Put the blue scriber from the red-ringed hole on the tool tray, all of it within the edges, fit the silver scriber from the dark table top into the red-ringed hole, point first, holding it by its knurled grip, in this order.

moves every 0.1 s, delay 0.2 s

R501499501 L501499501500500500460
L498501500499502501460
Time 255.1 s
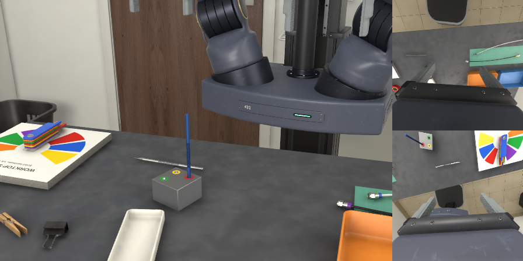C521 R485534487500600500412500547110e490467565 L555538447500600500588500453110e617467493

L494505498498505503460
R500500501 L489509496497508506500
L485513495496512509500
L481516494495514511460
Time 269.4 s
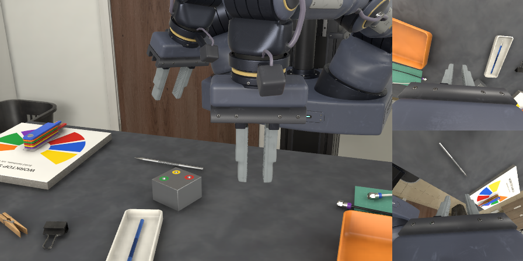C521 R487574472466590527421488440036e488483522 L520573388500600500400500508020e566524451

R502523491507482503500
R502522491507482503500
R502522491507482503500
R502520492506483502500
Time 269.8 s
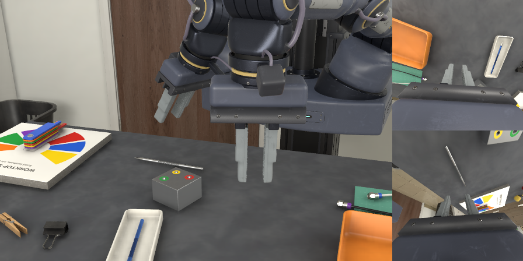C521 R487583468457586527437493423036e489488515 L519573388500600500400500508020e566524451

R502519493505485502500
R501515495504488502500
R501511496503491501500
hold
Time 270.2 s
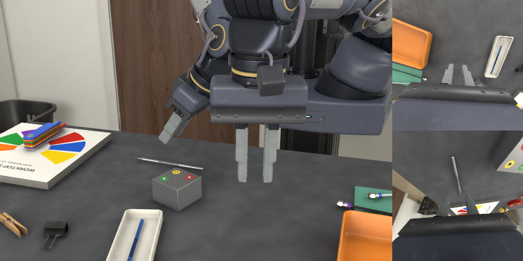C521 R488591464449583524456498410036e492493508 L519573388500600500400500508020e566523451

hold
R500499501500500500500
hold
hold
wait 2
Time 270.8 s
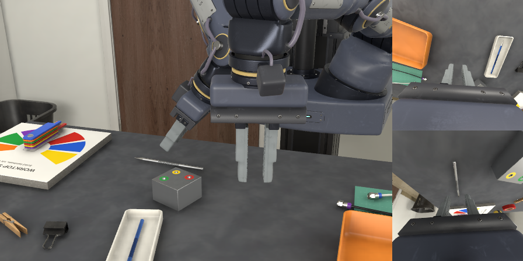C521 R488593464447582522461500408036e493496506 L520573388500600500400500508020e566523451

R499499501 L500500503
hold
L501499503
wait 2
R500508501
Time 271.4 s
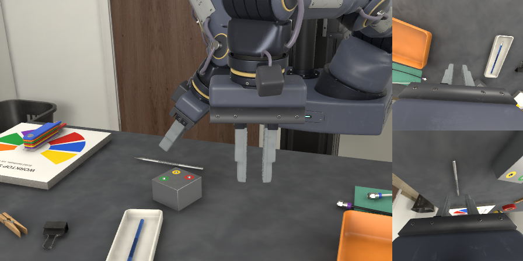C521 R487593464447582522461500408036e493495506 L519573388500600500400500508020e567523451

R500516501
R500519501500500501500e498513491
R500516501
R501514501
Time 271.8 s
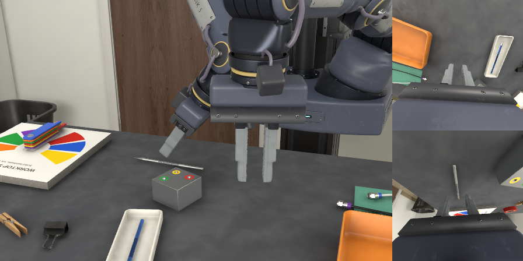C521 R487598464447582523461500408036e493498504 L519573388500600500400500508020e567522451

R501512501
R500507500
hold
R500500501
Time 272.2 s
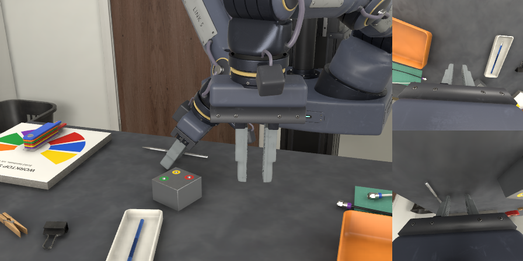C521 R487603464447582523461500408036e493501502 L519573388500600500400500508020e567522451

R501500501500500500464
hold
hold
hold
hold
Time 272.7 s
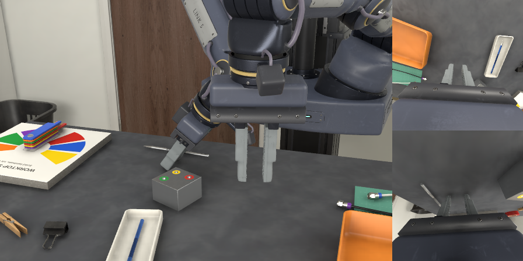C521 R487603463447581523461500408025e493502502 L519573388500600500400500508020e567522451

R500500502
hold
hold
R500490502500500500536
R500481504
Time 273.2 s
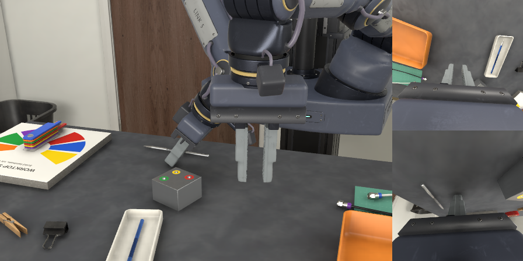C521 R488603463447582522461500408000e493502502 L519573388500600500400500508020e567522451

R502478512
R504484521
R505491527
R506497528500500499500
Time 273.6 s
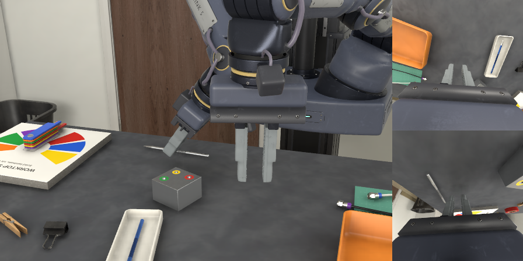C521 R488596468447582522461500408031e493496506 L519573388500600500400500508020e567522451

R505504525
R504509519
R502512511500500500500
R501513504
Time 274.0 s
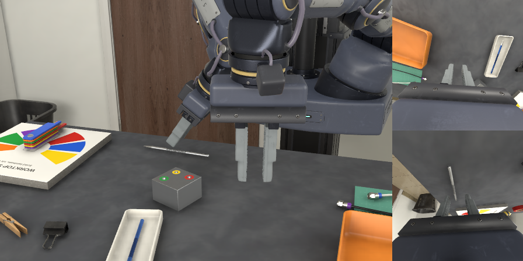C521 R490597477447582522462500408036e492492510 L519573388500600500400500508020e567522451

R500512501
R500511500
R500507501
hold
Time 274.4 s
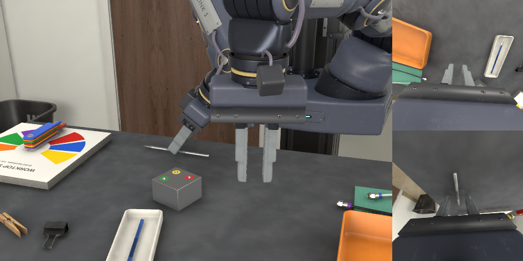C521 R491603478447582522462500408036e492495507 L519573388500600500400500508020e567523451

hold
R500500501500500500464
hold
hold
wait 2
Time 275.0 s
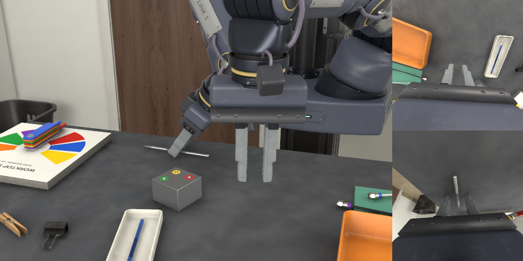C521 R491603478447582522462500408027e492495507 L519573388500600500400500508020e567523451

hold
hold
hold
hold
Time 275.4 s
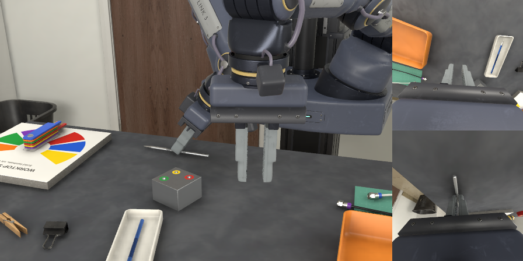C521 R490603478447582522462500408005e492495507 L519573388500600500400500508020e567522450

hold
R500490501
R501479500499500499500
R501467494497500494500e487483522
R502464487494501488500
R501469483493501484500
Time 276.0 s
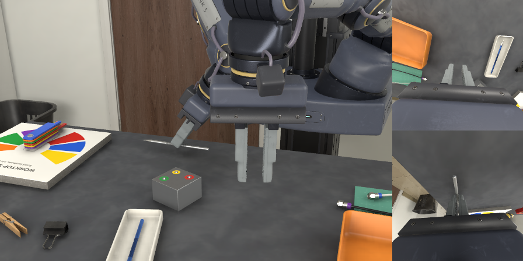C521 R491596477450584520462500408005e491491512 L519573388500600500400500508020e567522451

R502476481492501482500
R503482480492501482500
R503483480491501482500
R503483479491501482500
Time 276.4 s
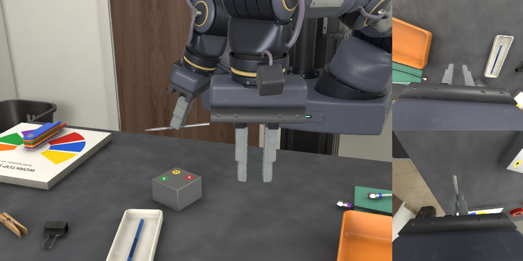C521 R491586471469594513460499408005e484486521 L519573388500600500400500508020e567522451

R503484481491501482500
R503486480491501482500
R503486479491501481500
R504487480492501482500
